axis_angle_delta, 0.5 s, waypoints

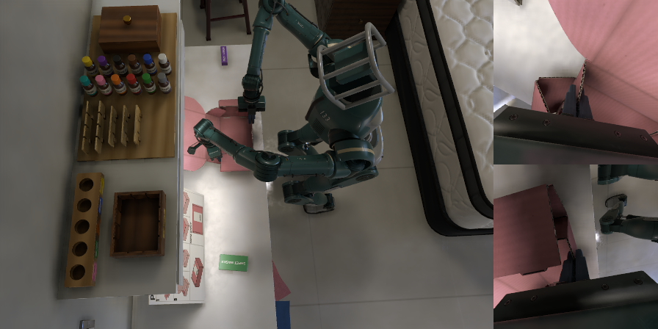R 376 -62 60, 0 29 -96, -100 2 0, 3. L 517 98 46, -23 20 -95, 16 -96 -23, 2. Base. Camera 459 689 1514, -3 -35 -93, -100 6 1

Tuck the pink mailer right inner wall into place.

right position: 0.0 0.0 -0.1; rotation: 0.27 0.95 -0.13 0.2; gripper: 0.3
left position: -1.0 -0.4 -0.3; rotation: 0.25 -0.93 0.27 15.8; gripper: 0.3
base: 0.0 0.0 0.0
